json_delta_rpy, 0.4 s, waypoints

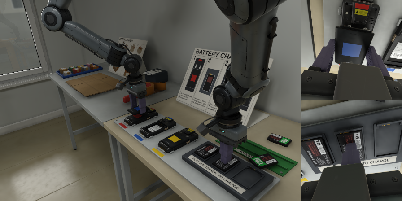R 253 -289 40, 1 0 -100, 18 -98 0, 0. L 150 171 57, 0 0 -100, 17 -98 0, 66. Base. Camera -158 -709 489, 36 85 -40, 90 -42 -8

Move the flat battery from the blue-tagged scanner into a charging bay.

{"right": {"position": {"x": -0.1, "y": 0.2, "z": 3.6}, "rotation": {"roll": -0.1, "pitch": -0.1, "yaw": 0.0}, "grip": 0.43}, "left": {"position": {"x": -0.1, "y": 0.2, "z": 0.1}, "grip": 0.60}, "base": {"forward": 0.0, "left": 0.1, "turn_left": 0.0}}
